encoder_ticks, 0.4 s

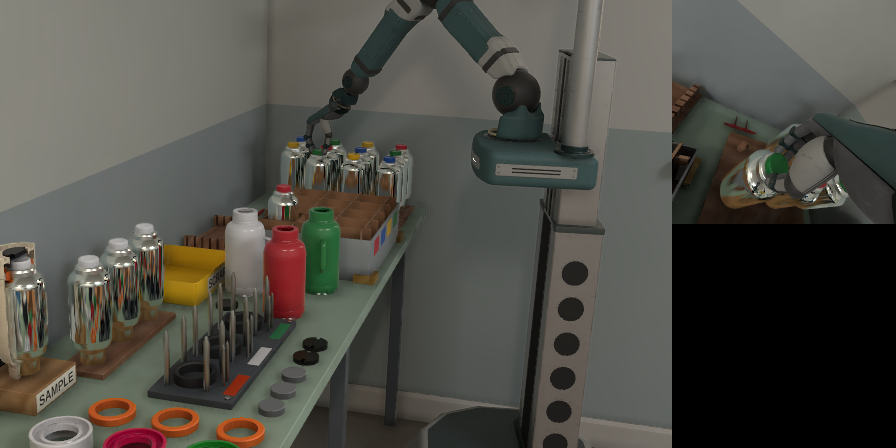R joints 35 40 102 1 0, 571 -335 201, 1 -1 -100, 82 -57 1, 27, tips 15 25 124, 24 66 125, 6 67 125. Torso joints 718. Base. Camera 312 2149 689, 8 -96 -27, -100 -9 4
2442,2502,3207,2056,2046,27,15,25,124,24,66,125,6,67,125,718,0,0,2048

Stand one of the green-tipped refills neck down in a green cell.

2440,2426,3210,2129,2048,12,17,43,119,23,56,123,6,60,122,719,0,0,2048
